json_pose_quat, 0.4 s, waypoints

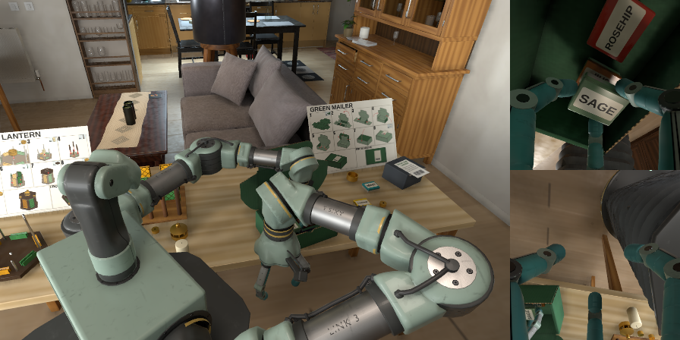R 298 -115 997, 0 0 -100, -66 75 0, 73, tips 0 -45 146, 38 22 146, -39 22 147. L 571 61 872, -6 5 -100, 62 -78 -7, 49, tips 0 34 146, 27 -14 146, -29 -16 146. Base. Camera -61 -410 1605, 58 59 -56, 72 -70 1
{"right": {"position": [0.298, -0.115, 0.997], "rotation": [0.001, 0.352, -0.936, 0.000], "gripper": 0.073, "thumb": [0.000, -0.045, 0.146], "index": [0.038, 0.022, 0.146], "middle": [-0.039, 0.022, 0.147]}, "left": {"position": [0.571, 0.061, 0.872], "rotation": [0.031, -0.944, -0.328, 0.020], "gripper": 0.049, "thumb": [0.000, 0.034, 0.146], "index": [0.027, -0.014, 0.146], "middle": [-0.029, -0.016, 0.146]}, "base": [0.000, 0.000, 0.000]}

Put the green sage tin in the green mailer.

{"right": {"rotation": [0.001, 0.352, -0.936, 0.001], "thumb": [0.000, -0.044, 0.146]}, "left": {"position": [0.571, 0.061, 0.843], "rotation": [0.030, -0.944, -0.328, 0.019], "gripper": 0.034, "thumb": [0.000, 0.027, 0.144], "index": [0.024, -0.013, 0.145], "middle": [-0.023, -0.009, 0.143]}}
